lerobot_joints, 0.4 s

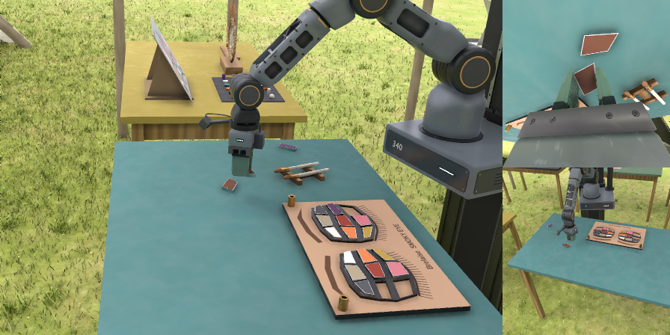R joints 16 52 84 0 43 22, 568 -145 870, 1 0 -100, -61 -79 0, 30. Torso joints 551. Base. Camera 1180 1017 1441, -44 -80 -40, -89 46 5
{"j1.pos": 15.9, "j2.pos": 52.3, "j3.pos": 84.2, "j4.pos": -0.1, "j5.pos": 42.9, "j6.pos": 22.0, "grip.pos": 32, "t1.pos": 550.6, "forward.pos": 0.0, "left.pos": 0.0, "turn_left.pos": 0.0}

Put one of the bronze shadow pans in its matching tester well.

{"j1.pos": 3.2, "j2.pos": 46.9, "j3.pos": 95.4, "j4.pos": 0.4, "j5.pos": 37.9, "j6.pos": 55.0, "grip.pos": 0, "t1.pos": 550.6, "forward.pos": -0.2, "left.pos": 0.0, "turn_left.pos": 0.0}
